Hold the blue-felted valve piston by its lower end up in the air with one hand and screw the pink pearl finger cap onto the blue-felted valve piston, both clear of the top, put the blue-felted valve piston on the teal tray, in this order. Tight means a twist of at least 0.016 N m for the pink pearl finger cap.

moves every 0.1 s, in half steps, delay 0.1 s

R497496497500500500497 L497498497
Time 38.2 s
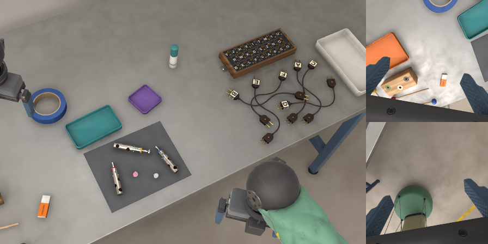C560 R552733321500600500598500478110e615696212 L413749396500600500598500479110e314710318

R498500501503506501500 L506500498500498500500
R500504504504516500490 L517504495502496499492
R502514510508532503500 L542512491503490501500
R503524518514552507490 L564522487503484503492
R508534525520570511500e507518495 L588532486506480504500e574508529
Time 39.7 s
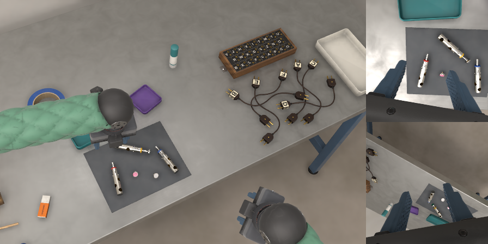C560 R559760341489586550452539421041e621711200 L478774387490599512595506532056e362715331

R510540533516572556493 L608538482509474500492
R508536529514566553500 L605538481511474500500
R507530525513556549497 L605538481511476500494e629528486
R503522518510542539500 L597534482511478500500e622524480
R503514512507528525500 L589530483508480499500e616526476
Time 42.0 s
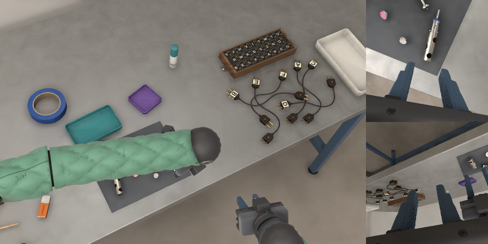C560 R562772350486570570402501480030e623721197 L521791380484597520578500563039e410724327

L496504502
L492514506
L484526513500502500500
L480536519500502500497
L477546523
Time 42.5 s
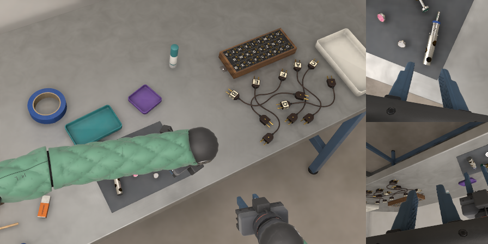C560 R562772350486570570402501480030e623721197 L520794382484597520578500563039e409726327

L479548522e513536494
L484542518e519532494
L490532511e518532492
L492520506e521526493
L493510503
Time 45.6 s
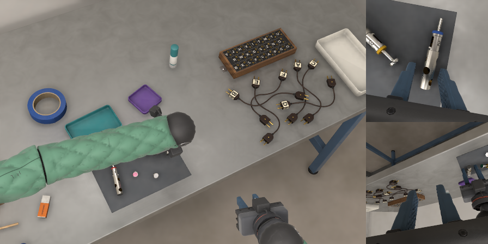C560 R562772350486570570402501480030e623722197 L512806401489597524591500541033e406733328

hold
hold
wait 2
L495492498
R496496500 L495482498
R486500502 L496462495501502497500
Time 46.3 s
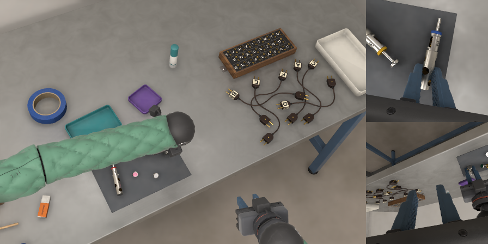C560 R562772350486570570402501480030e623722197 L511806401489596524591500541016e406733328

R474504505 L492448491502508495500e494480502
R454510509500498500500 L478440485503522492500
R435518517 L465442480503536488500
R419526524500496500500e480502574 L453450472507550480500
R409528526 L444454466509562476500e366506512
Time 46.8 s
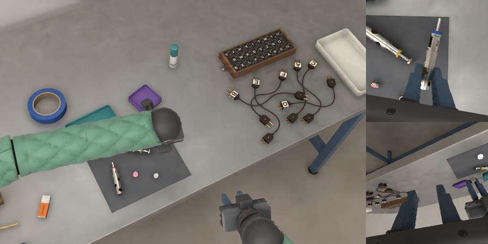C560 R551776354485570570402500479030e621722204 L506792398502596528597492521016e392726331

R407526527500498500500 L437456460516566476500e356510504
R409530526500496500500 L438452457519568474500e359514496
R411530525 L440456456524566474500
R411528525501498502500 L438454457531564476500
R409528526501496502500e460520585 L438456457535562476500
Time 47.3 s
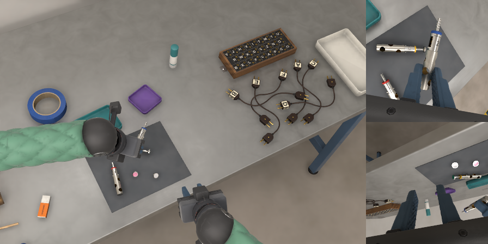C560 R526785362483570569403500476030e614723224 L490781387542585532587473458016e350726331

R409528526e458520584 L438454457539560474500
R407528527500496500500e452522586 L433452457545558474500
R409530526e451528584 L433452457548552475500
R419524524502498499500e452522575 L441454460544544476500
R428524520 L450460465541538478500
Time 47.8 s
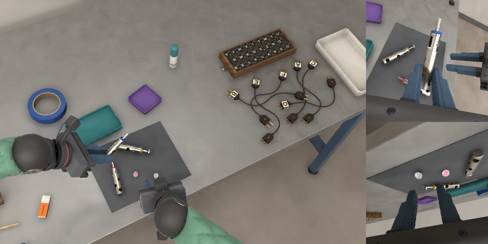C560 R502793370481570569404499473030e604728244 L473769376574559531547485413016e315733320

R449516513500498500500 L465472474530526485500
R469506509 L479480483520516491500e474508485
R487502501 L492490491
hold
R501496497
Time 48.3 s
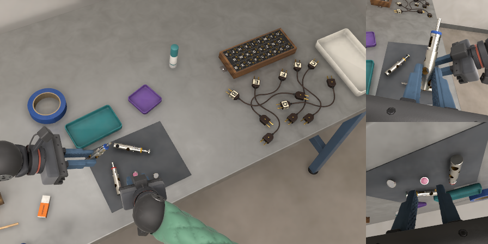C560 R492797373480570569404500472030e597732254 L466764371585546527530500405016e301736312

hold
hold
R499496498 L498496496
R501496497
R503496497
L501498497502500499500
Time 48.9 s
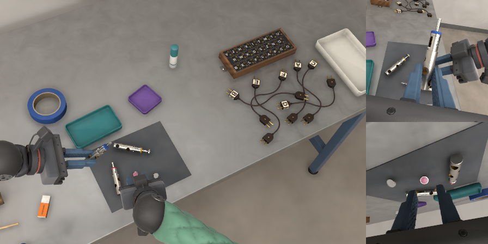C560 R492797373480570569404500472030e597732254 L466764371585546527530500405016e301736312

R501498497
hold
hold
R500504504500502500497
R498510512 L501496497
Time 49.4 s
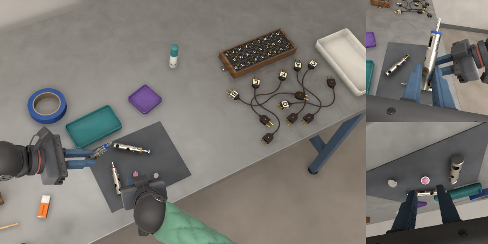C560 R492797373480570569404500472030e597732254 L466764371585546527530501405016e301736312

R495520518502504499500e477514527
R494524522502506499500
R494524522
R497520519500502500500
R497510512
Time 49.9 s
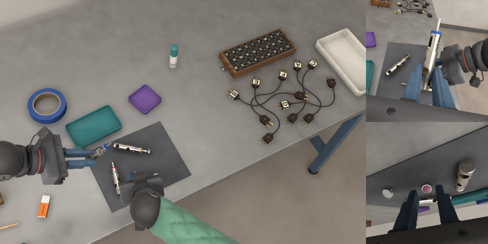C560 R491803379482570569403500476027e593735258 L466764371585546527530500405016e301736312

R498504505
R501500502
hold
hold
R499496498500502500497
hold
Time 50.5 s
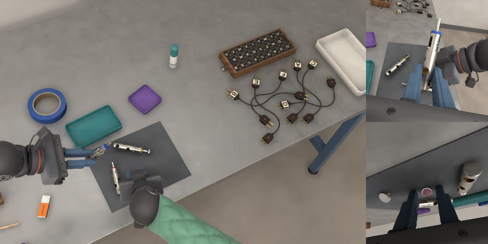C560 R491805380483570570403500476027e592736260 L466764371585546527530501405016e301736312

hold
R501498497500500500497
hold
R501498497500500500497
hold
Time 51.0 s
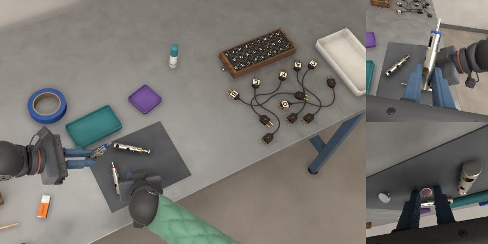C560 R491805380483570570403500477021e592737260 L466764371585546527530501405016e301736312

R501496497500500500497
hold
R499498498500500500497
hold
R499496498502500499497
R501496497502500499497
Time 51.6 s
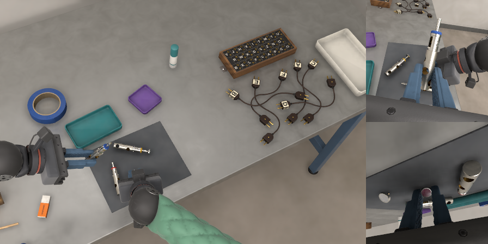C560 R491805380483570570403500477015e592736260 L466764371585546527530501405016e301736312

R500490496
R501478493500500500497
R502460490500498500500e499476503
R502444488498496501500
R500428489494484496500
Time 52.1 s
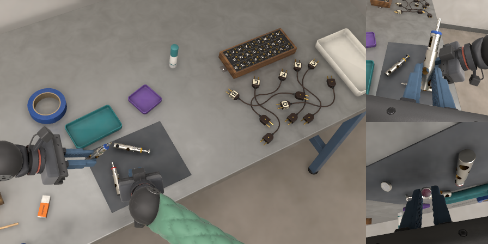C560 R491799379483570570403500476015e593734259 L466764371585546527530501405016e301736312

R499416492492470491500
R496412495490458487500e493420503
R494416496487450486500
R492420497488446488500
R493422499492444491500
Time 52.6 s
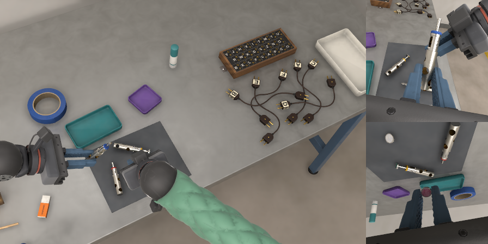C560 R490778378469578555417506444015e594715257 L466764371585545527530501405016e301736312

R493424499492442492500e486518519
R495422498493440494500e484562529
R495414498495432498500e474568540
R496404495496424500500
R491404495500418504500
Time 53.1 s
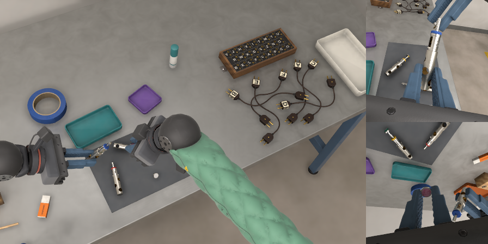C560 R489756378449582525463505407015e591719261 L466764371585546527531501405016e301736312

R484408494502416510500
R483438492502424514500
R482470493503436516500
R484494494504452514500
R489506494501472508500
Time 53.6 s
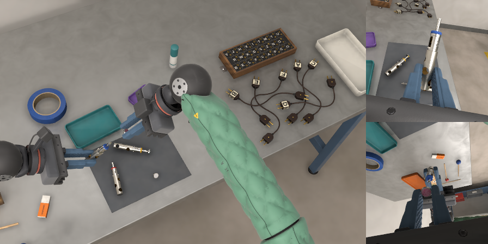C560 R485739377436576486530508405015e579723273 L466764371585546527530500405016e301736312

R495506493500486504500 L502496495
R498500494501494502500
hold
hold
hold
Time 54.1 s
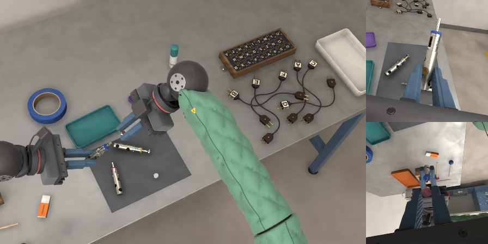C560 R484740376436574480539509408015e575726276 L466764371585545527531501405016e301736312

hold
hold
R503498497
hold
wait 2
R500500496515484504500
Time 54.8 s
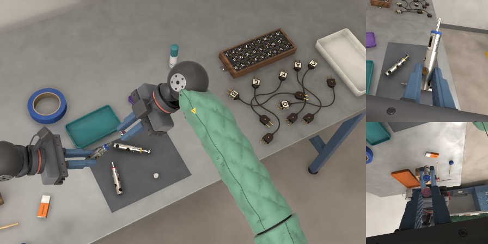C560 R484741377436574480539509408015e575726276 L466764371585545527530501405016e301736312

R498502494530466509500
R497506493548446514500e486528513
R493508490561430520500
R493508490568424521500
R492510491568422521500
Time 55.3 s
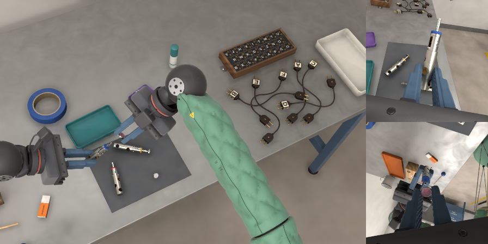C560 R483743375435574480570547446015e575731276 L466764371585545527530501405016e301736312

R493508490568420521500
R493508490565424520500e480536513
R494506492553440516500
R495504493538456512500
R498502494519478505500
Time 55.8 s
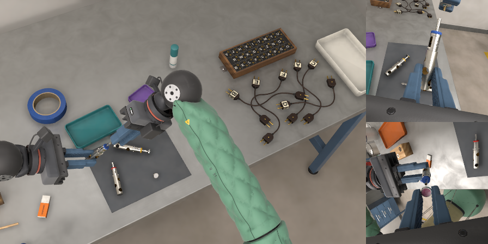C560 R481745374436574480568567529015e573741277 L466764371585545527530501405016e301736312

hold
L501496497
R503496497500500500500
hold
R501498497
R497500499
R494504501499500503500
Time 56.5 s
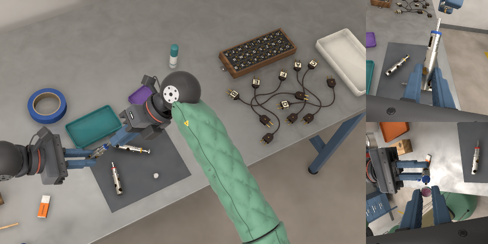C560 R480746373436574480565566537015e573742277 L466764371585545527530501405016e301736312

R493504499
R495502498
R497500499
R499502498
R498502496
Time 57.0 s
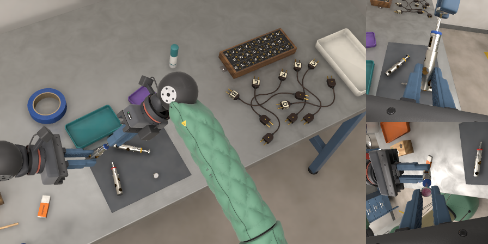C560 R479747374435573480565567536015e572743278 L466764371585545527530500405016e301736312

R498500496497506497500
R498498496470534491500
R498496494443566483500
R497496497430582478500e498468505
R497496497427582477500
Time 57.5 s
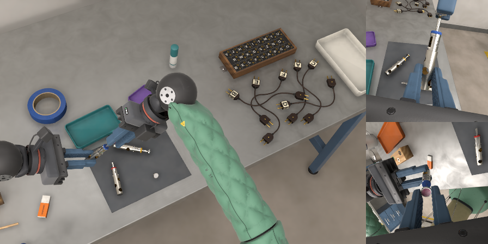C560 R478748374435573480575567503015e573741278 L466764371585546527530501405016e301736312

R497496497427582477500
R497496499429582476500
R497496499430582478500e492468508
R497498499428584479500
R500498500427582477500
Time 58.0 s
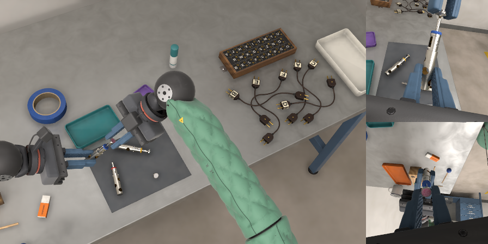C560 R477747374435574480550520416016e574731277 L466764371585546527530500405016e301736312

R498498501427584477500e487464510
R498500501426588475500
R500500500424588476500
R502500499424586476500
R503500501424586476500e482462510
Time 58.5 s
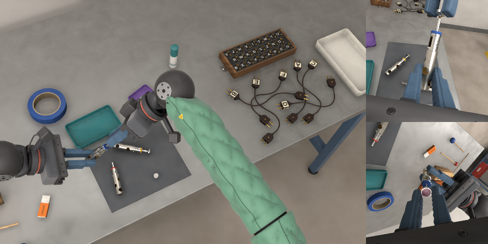C560 R477747375435573480471452417015e575719276 L466764371585546527530501405016e301736312

R504500498423588474500 L501496497499500498500
R504500498423588474500
R505502496424588476500e482460508
R505500496424588476500
R507500495423588474500
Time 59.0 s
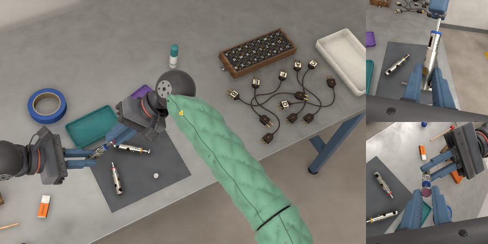C560 R478748376435573480424435510015e574707275 L466764371585546527530500405016e301736312

R504500494423586474500
R504500494424586476500e472456510
R503498492424586476500
R503496492423588474500
R503498492426584475500
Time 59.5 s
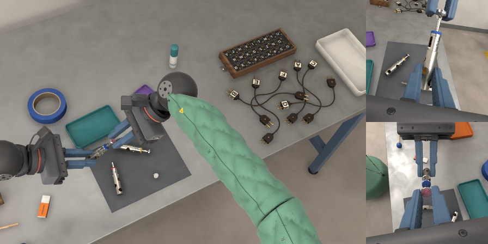C560 R479749375435573480463492593015e571692273 L466764371585546527530500405016e301736312

R501496493424586476500
R501496493422588477500e455452513
R501494493442564482500
R502494495474528490500
R506496498
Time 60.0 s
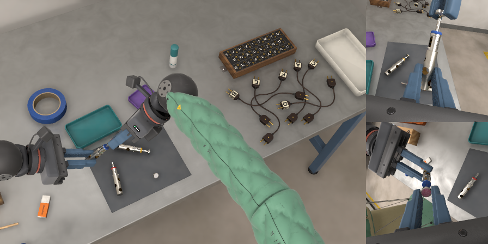C560 R478748374435573480537554576015e564677271 L466764371585545527530500405016e301736312

R508494499500500500500
hold
L500498496
hold
hold
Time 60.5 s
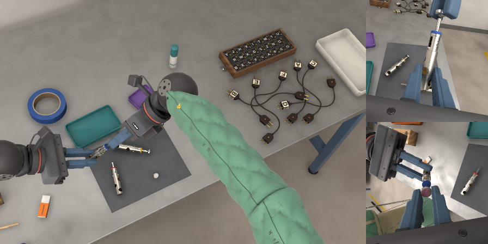C560 R479748374435574480540555573015e564676271 L466764371585545527530500405016e301736312

R506494498500500500508
hold
hold
hold
hold
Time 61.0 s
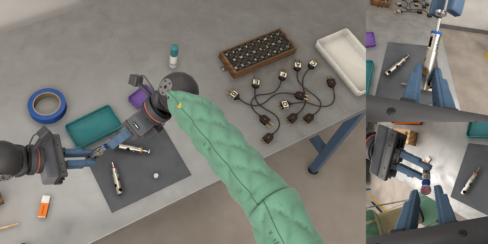C560 R479748374435574480540555573023e564676271 L466764371585545527530500405016e301736312

R499498498522476506500
R500498500553440516500
R500498500569420523500
R503498501576414524500
R498498501578412525500
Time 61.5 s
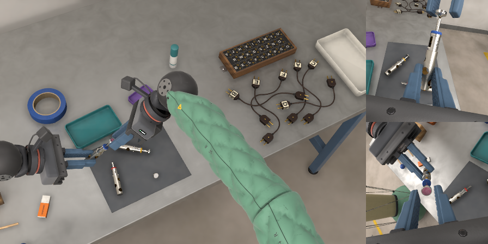C560 R479748375436574479504530595023e568683272 L466764371585545527530500405016e301736312

R498496496576414524500e508566518
R498496494577412526500
R496494495577412526500
R499498498578412523500
R501498497578414523500e497560519
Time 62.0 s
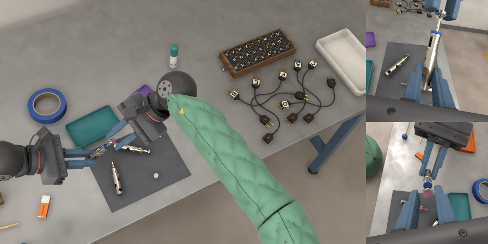C560 R478748375435574479433458561023e574699273 L466764371585545527530500405016e301736312

R500498496577412526500
R500496496576412524500
R501498497578412525500e492558517
R499496498577412526500
R500496496576414524500
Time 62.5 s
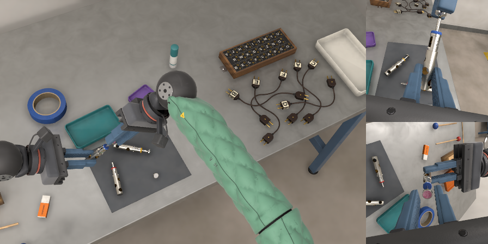C560 R478748375436574480438434457023e576713274 L466764371585545527530500405016e301736312

R501498497576414524500
R501498497573416523500
R499498498573416523500e480544519
R500496496573416523500
R500496496573418523500
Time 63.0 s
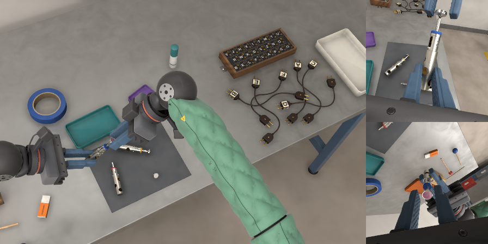C560 R478748375435574480511483402023e575725276 L466764371585545527530500405016e301736312

R500500496570418522500
R501496497570418522500
R501496497571418524500e479536516
R501498497573416523500
R501496497575416522500
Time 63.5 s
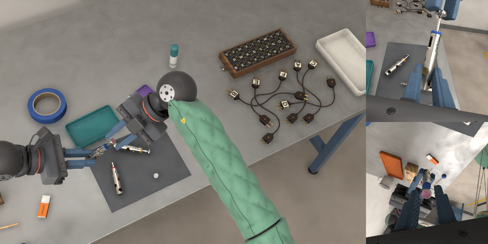C560 R478748375435573480571549449023e574736277 L466764371585545527530500405016e301736312

R501496497573416523500
R500498496566424522497
R499498498543452514500
R501498497515482504500
R503496497502498499497
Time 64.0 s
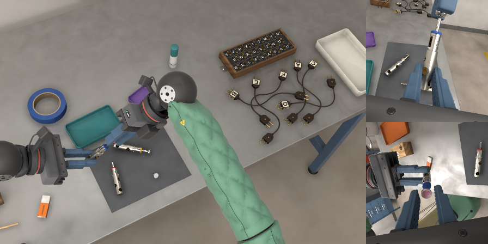C560 R478748375435573480565567536021e571744279 L466764371585545527530500405016e301736312

R501498497500500500497
R501496497500500500497
R501498497500500500497
R501498497500500500497
hold
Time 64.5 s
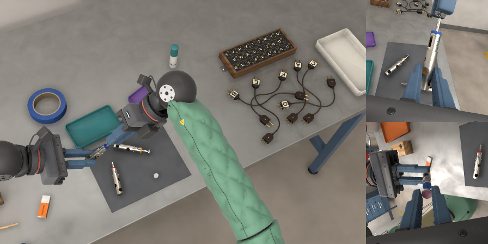C560 R478748375435574480564567538016e570744279 L466764371585546527530500405016e301736312

R501496497500500500497
R501496497495506498497
R501496497470536491500e497484503
R503498497445566483497
R502496495431580477500
R501498497427582477500
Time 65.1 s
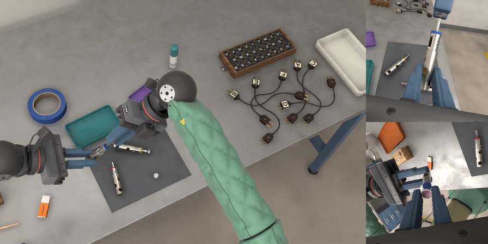C560 R478748375435573480574567504015e572741278 L466764371585546527530500405016e301736312

R501496497427582477500
R501498497429582476500e497466503 L501496497
R501498497429584476500
R503496497429584476500
R503496497430582478500
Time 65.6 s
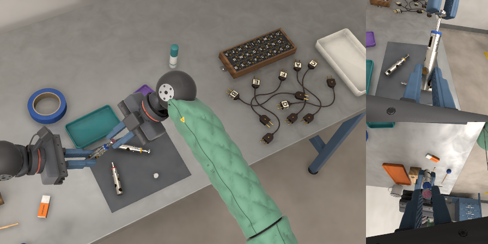C560 R478748375435574480551521416015e574731277 L466764371585546527530500405016e301736312

R503498497430582478500
R501498497427582477500e491462504
R501496497426584475500
R500496496429584476500
R500498496424588476500
